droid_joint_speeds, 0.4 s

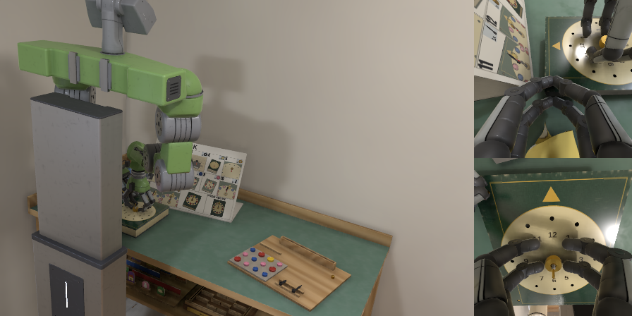R joints -51 4 70 5 28 -93 168, 378 171 842, 0 0 -100, 2 -100 0, 27, tips 18 -24 131, 18 20 129, -18 22 130, -18 -21 130. L joints 33 5 48 21 81 -126 8, 461 266 841, -1 -71 -70, -100 2 -1, 0, tips 19 4 146, 18 -5 146, -18 -5 146, -18 5 146. Torso joints 789. Base. Camera -1028 -926 1816, 84 40 -37, 46 -88 9

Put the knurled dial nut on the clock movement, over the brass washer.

[-0.03, 0.03, -0.09, 0.09, 0.02, -0.05, -0.82, 0.71, 0.000, 0.001, -0.003, 0.000, 0.000, 0.000, 0.000, 0.003, 0.000, 0.000, 0.000, 0.000, 0.00, 0.00, 0.00, 0.00, 0.00, 0.00, 0.00, 1.00, 0.000, 0.000, 0.000, 0.000, 0.000, 0.000, 0.000, 0.000, 0.000, 0.000, 0.000, 0.000, 0.000, 0.000, 0.000, 0.000]
